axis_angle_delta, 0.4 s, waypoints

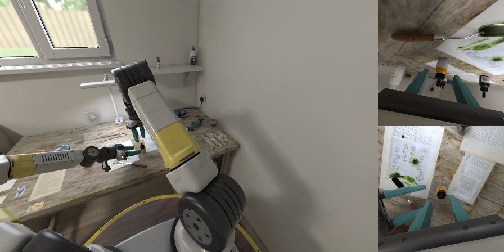R 714 -38 126, 0 0 -100, 60 -80 0, 41. L 686 5 66, 47 -73 -50, 84 54 0, 56. Camera -52 -35 663, 77 -34 -54, -40 -92 0

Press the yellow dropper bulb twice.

right position: 0.1 0.0 -1.8; rotation: -0.19 0.18 -0.97 0.5; gripper: 2.6
left position: 0.8 -1.2 -1.3; gripper: 4.8
